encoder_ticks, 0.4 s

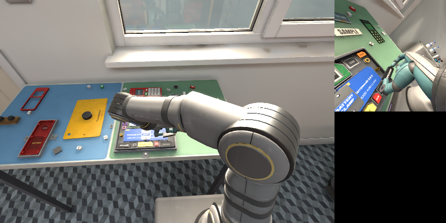R joints 4 11 53 110 -39 95 142, 346 131 843, 3 -10 -99, 12 -99 10, 25, tips 13 13 91, 14 64 92, 5 38 53. Torso joints 356. Base. Head -3 48. Camera 18 155 1326, 67 -4 -74, -5 -100 0
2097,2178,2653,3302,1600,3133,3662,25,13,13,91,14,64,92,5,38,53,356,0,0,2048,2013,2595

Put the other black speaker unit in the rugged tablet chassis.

2058,2227,2647,3298,1636,3172,3773,9,13,18,90,13,59,91,5,38,53,356,0,0,2048,2011,2595
